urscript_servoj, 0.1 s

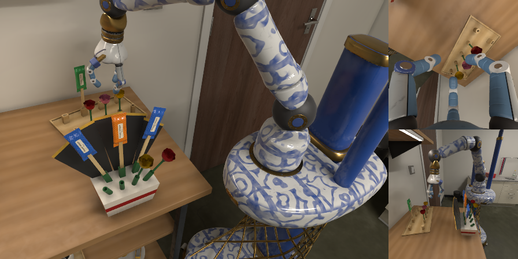R joints 32 32 -21 83 13 61 21, 435 -388 237, 7 -7 -99, 25 -97 9, 50, tips 0 -33 146, 29 17 146, -29 17 146. Torso joints 576. Base. Camera 663 442 762, -44 -65 -62, -87 47 12
servoj([0.5565, 0.5613, -0.3608, 1.4562, 0.2229, 1.0598, 0.3637])
rq_move(164)
set_thumb([0.000, -0.033, 0.146])
set_index([0.029, 0.017, 0.146])
set_middle([-0.029, 0.017, 0.146])
set_torso([0.576])
set_base([0.000, 0.000, 0.0000])

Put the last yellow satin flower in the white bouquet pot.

servoj([0.6739, 0.6490, -0.3417, 1.3861, 0.2608, 1.0717, 0.2379])
